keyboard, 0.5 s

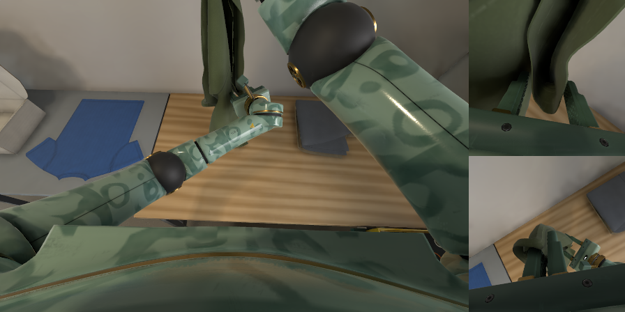R -17 114 478, 24 78 57, 92 0 -38, 4. L 19 434 498, -32 38 87, 90 -16 40, 48. Base. Camera 1454, 0 87 49, 100 0 0

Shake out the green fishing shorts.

R> z2 L> a2 f2 w3
